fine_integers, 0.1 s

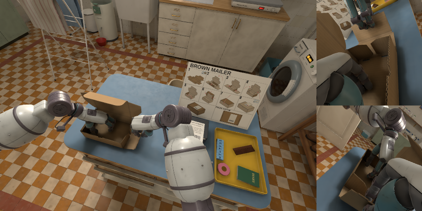R 736 -155 92, 7 13 -99, -1 99 13, 0, tips 22 47 152, 29 66 154, 5 67 153. L 732 63 23, 0 0 -100, -50 86 0, 50, tips 21 -23 153, 29 -93 154, 6 -93 154. Base. Camera 443 -297 730, 60 14 -79, 28 -96 5
73628,-15517,9225,-60,30695,1978,0,2158,4700,15205,2905,6619,15364,543,6690,15280,73156,6327,2288,8202,-30287,-19,5004,2109,-2268,15315,2946,-9338,15422,606,-9286,15400,0,0,0

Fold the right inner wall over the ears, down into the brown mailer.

73754,-12140,11218,-12,30340,572,0,2279,5655,14890,2935,5948,15132,566,6424,15147,73172,6384,1023,8115,-30349,0,4825,1747,-2585,15283,2995,-9552,15460,606,-9287,15399,-10,20,-4
